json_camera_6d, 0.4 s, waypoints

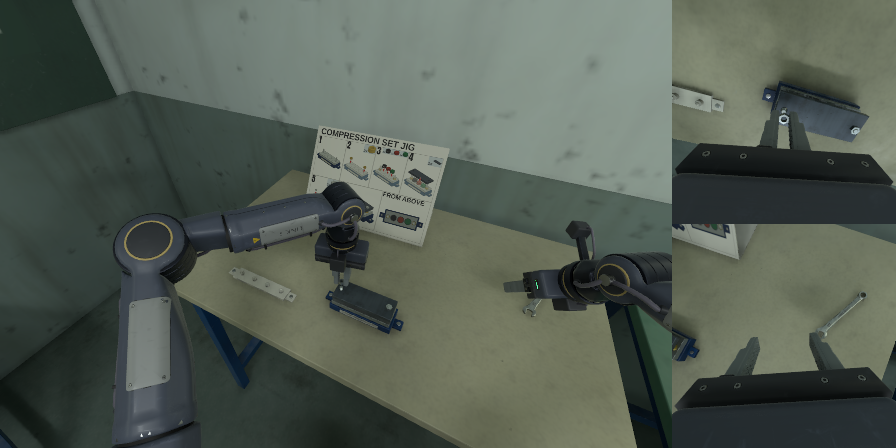R 397 130 599, -2 26 97, 100 -3 3, 68. L 14 132 696, 0 76 65, 96 17 -20, 13. Base. Camera 646, 0 -76 -65
{"right": {"position": [0.397, 0.130, 0.599], "rotation": [-0.034, -0.965, 0.259, 0.999, -0.027, 0.032], "gripper": 0.068}, "left": {"position": [0.014, 0.132, 0.696], "rotation": [0.263, -0.629, 0.732, 0.965, 0.167, -0.203], "gripper": 0.013}, "base": [0.000, 0.000, 0.000]}

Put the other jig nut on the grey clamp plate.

{"right": {"position": [0.397, 0.129, 0.600], "rotation": [-0.034, -0.965, 0.259, 0.999, -0.027, 0.032], "gripper": 0.068}, "left": {"position": [0.013, 0.143, 0.706], "rotation": [0.262, -0.629, 0.732, 0.965, 0.168, -0.202], "gripper": 0.010}, "base": [0.000, 0.000, 0.001]}
